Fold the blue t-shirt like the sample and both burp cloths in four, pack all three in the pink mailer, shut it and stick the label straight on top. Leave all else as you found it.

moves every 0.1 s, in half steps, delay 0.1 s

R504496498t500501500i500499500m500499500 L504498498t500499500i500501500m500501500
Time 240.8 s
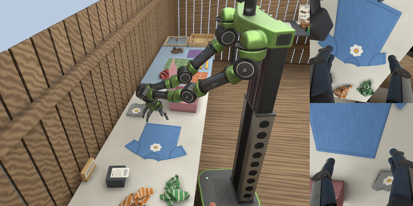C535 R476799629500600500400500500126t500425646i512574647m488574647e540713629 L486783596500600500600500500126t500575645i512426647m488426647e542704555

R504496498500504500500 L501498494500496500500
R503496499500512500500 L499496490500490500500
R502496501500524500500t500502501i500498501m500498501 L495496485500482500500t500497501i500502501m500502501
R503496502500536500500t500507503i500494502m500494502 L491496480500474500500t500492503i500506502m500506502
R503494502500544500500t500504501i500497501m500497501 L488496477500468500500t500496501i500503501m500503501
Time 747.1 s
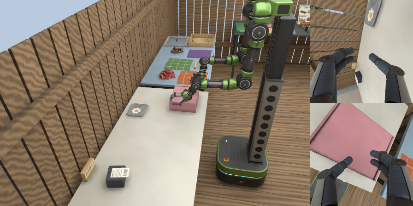C535 R568789721448585511471471591041t500470645i512529647m488529647e678737740 L518783650407538505538593499035t500527645i512475647m488474647e648737635

R475490557478538510500t500504499i500497499m500497499
R474492559479538511500t500501500i500499500m500499500
R473494561480538509500t500504499i500497499m500497499
R472496562480538509500t500499500i500500501m500500501
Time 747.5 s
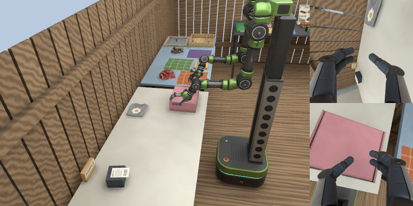C535 R562788731446583512496484599037t500473645i512527646m488527646e678737740 L518783650407538505538593499035t500527645i512475647m488474647e648737635

R469496563478538510500t500503500i500498500m500498500
R469496563478538510500t500499500i500500501m500500501
R473496556481532507500t500499501
R479498546487526506500
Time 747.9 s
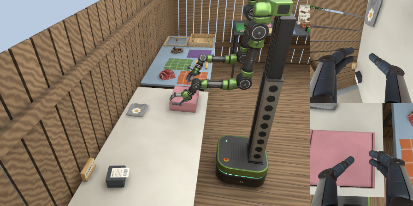C535 R557788741445582513518496598036t500473645i512526647m488526647e677737741 L518783650407538505538593499035t500527645i512475647m488474647e648737635

R487498529492516505500
hold
hold
hold
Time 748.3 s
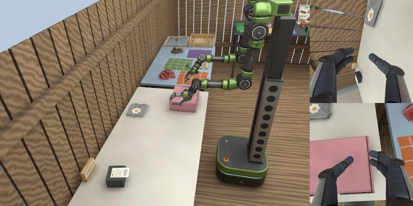C535 R555787745444582514525500597037t500472646i512526647m488526647e676737742 L518783650407538505538593499035t500527645i512475647m488474647e648737635

Rm500500499
hold
B500501500
B501506500
B503512500
B505519500
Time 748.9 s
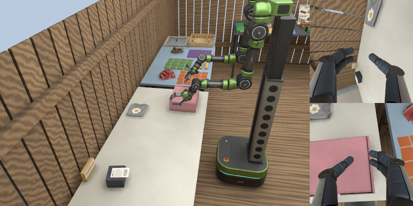C535 R555787745444582514525500597037t500472646i512526647m488526646e675737741 L518783650407538504538593499035t500527645i512475647m488474647e648737634

L498502492500500500500 B506526500
B507532500
B509538500
L502498497 B510543500
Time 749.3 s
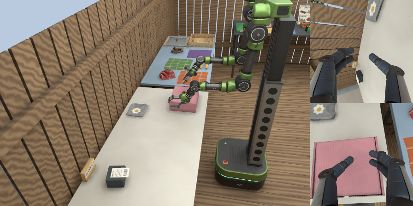C535 R549788733444582514525500597037t500472646i512526647m488526646e668737727 L512783638407538504538593499035t500527645i512475647m488474647e641737621

B511548500
B512552499
B513556499
B514559500
